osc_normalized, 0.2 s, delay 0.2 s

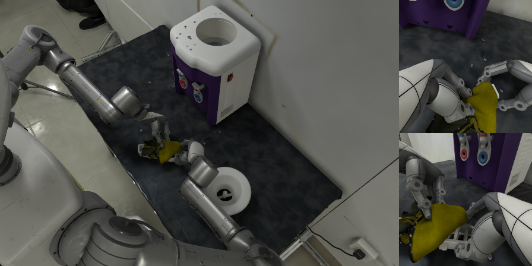R 481 -27 28, -21 53 -82, 93 36 0, 40, tips 14 21 134, 25 79 136, 7 76 135, -11 72 131. L 472 41 59, -35 -64 -68, -86 -6 50, 4, tips 15 -32 136, 26 -52 135, 3 -53 136, -11 -45 128. Base. Camera 100 -424 1088, 41 32 -85, 64 -77 1

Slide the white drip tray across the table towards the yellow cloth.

[0.001, -0.005, -0.001, 0.000, 0.000, 0.000, 0.51, 0.000, 0.000, 0.000, 0.000, 0.000, 0.000, 0.000, 0.000, 0.000, 0.000, 0.000, 0.000, -0.046, 0.083, 0.000, 0.000, 0.000, 0.000, 1.00, 0.000, 0.000, 0.000, 0.000, 0.000, 0.000, 0.000, 0.000, 0.000, 0.000, 0.000, 0.000, 0.000, 0.000, 0.000]
